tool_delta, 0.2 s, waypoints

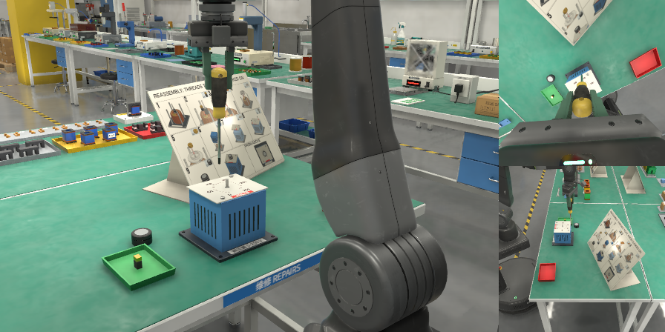R -62 153 966, 0 100 0, 97 0 26, 31. Base. Camera 469, 0 32 95, 100 -1 0

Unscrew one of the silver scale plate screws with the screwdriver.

R499505500501501555491 B500500500
